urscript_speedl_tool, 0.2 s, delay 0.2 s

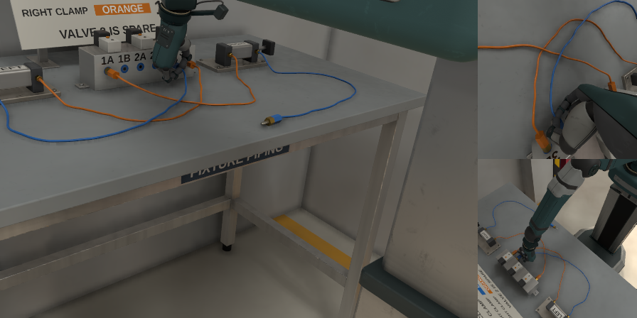R -100 327 1100, 20 66 72, -52 70 -49, 0, tips 20 38 105, 20 50 106, 6 44 64. Camera 358, 4 43 90, 100 -9 0

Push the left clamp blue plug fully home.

speedl(in_tool([0.013, -0.003, -0.002, 0.02, 0.03, 0.01]), a=5)
rq_move(255)
set_thumb([0.000, 0.000, 0.000])
set_index([0.000, 0.000, 0.000])
set_middle([0.000, 0.000, 0.000])
